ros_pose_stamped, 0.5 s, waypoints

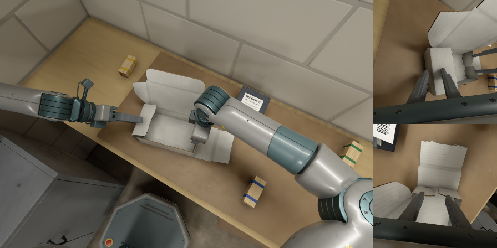R 573 -122 89, 0 11 -99, -100 -9 -1, 59. L 534 112 99, 38 -51 -77, 8 -82 57, 35. Base. Camera 354 -175 764, 33 15 -93, 37 -93 -1
right_pose: {position: {x: 0.5735, y: -0.1221, z: 0.0886}, orientation: {x: -0.737, y: 0.673, z: 0.035, w: 0.041}}
right_gripper: {position: 0.0592}
left_pose: {position: {x: 0.5340, y: 0.1119, z: 0.0994}, orientation: {x: 0.937, y: 0.095, z: 0.174, w: 0.289}}
left_gripper: {position: 0.0346}
base: {forward: 0.0000, left: 0.0000, turn_left: 0.000}

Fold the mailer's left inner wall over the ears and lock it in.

right_pose: {position: {x: 0.5717, y: -0.1238, z: 0.0756}, orientation: {x: -0.731, y: 0.680, z: 0.041, w: 0.037}}
right_gripper: {position: 0.0608}
left_pose: {position: {x: 0.5293, y: 0.0831, z: 0.0794}, orientation: {x: 0.948, y: 0.089, z: 0.271, w: 0.142}}
left_gripper: {position: 0.0394}
base: {forward: -0.0001, left: -0.0001, turn_left: 0.000}
